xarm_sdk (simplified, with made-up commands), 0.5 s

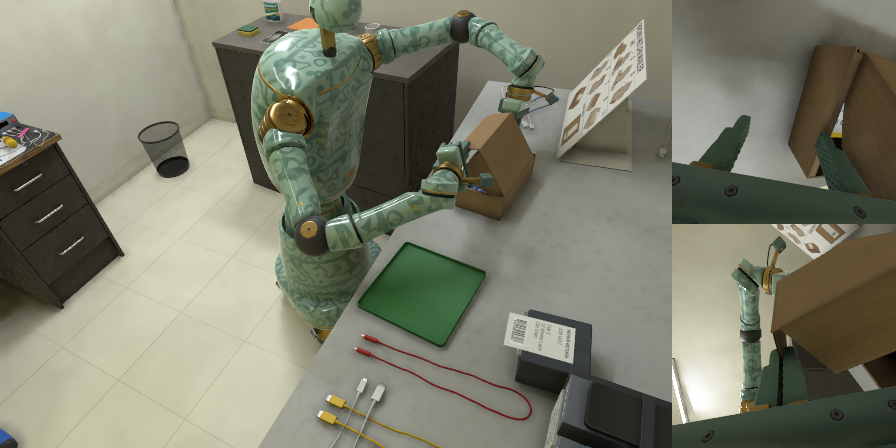R 539 -72 173, -1 100 -4, 30 -3 -95, 2. L 601 165 66, -3 -32 -95, -14 -94 32, 71. Base. Camera 782 -1042 814, -42 62 -66, 87 48 -11
right.set_servo_cartesian([539.4, -71.6, 173.3, -92.2, -17.6, 1.2])
right.set_gripper_position(15)
left.set_servo_cartesian([600.5, 164.7, 65.9, 161.4, -0.6, -8.0])
left.set_gripper_position(545)
base.move(0.0, 0.0, 0.0)

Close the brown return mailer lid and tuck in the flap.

right.set_servo_cartesian([540.3, -71.9, 174.9, -91.7, -16.5, 0.6])
right.set_gripper_position(0)
left.set_servo_cartesian([599.7, 164.9, 53.4, 163.7, -0.4, -8.2])
left.set_gripper_position(541)
base.move(-0.1, 0.0, 0.0)
